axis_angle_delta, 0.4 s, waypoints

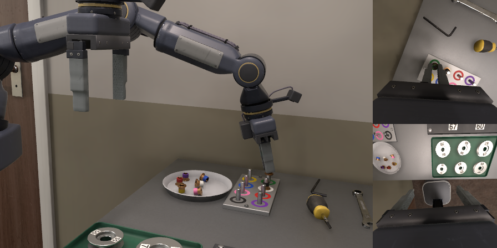R 483 -5 237, 0 0 -100, 0 -100 0, 110. L 728 316 51, 25 7 -97, 28 -96 0, 13. Camera 761 -518 327, -26 94 -22, 96 27 3

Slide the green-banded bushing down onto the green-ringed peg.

right position: 0.0 0.0 0.0; rotation: 0.57 -0.82 -0.07 0.1
left position: 0.0 0.0 -1.1; rotation: -0.47 0.51 -0.72 0.7; gripper: 0.0
